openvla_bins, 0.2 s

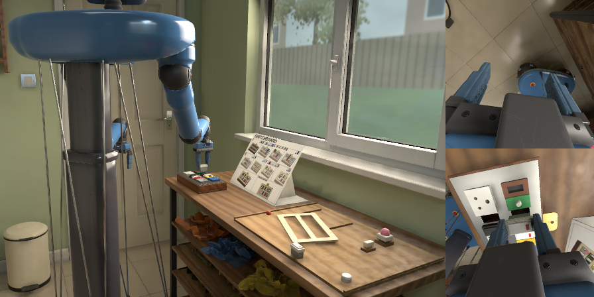R -107 84 1954, -2 98 19, 86 -8 51, 44. L -554 92 1998, -2 98 18, 94 8 -33, 94. Base. Camera 548, 2 -98 -18

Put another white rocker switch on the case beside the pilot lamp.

129 131 128 134 127 133 92 128 128 128 128 128 128 255 128 128 128
